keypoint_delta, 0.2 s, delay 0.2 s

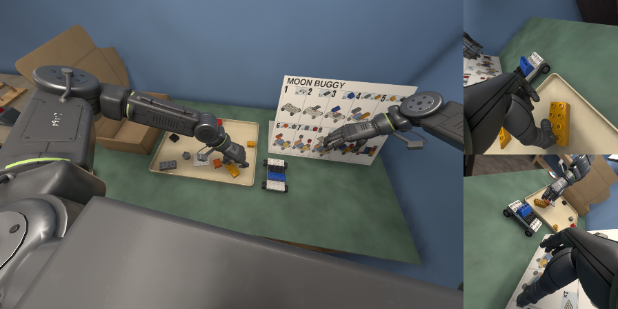R 374 447 291, 0 100 0, -99 0 12, 80, tips 13 -7 104, 18 85 106, 3 85 106, -11 86 102, -23 83 88. L 12 524 265, -3 100 1, -97 -3 24, 20, tips 13 -16 90, 14 -61 91, 5 -37 62, -8 -34 55, -18 -32 50. Camera 577, 0 86 52, 100 0 0

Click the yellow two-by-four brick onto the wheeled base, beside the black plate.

R500500500504501500496501501t500500500i500501500m500500500r500500500l500502499 L487510504510500494503498503t500499500i500499500m500500500r499499501l500500500
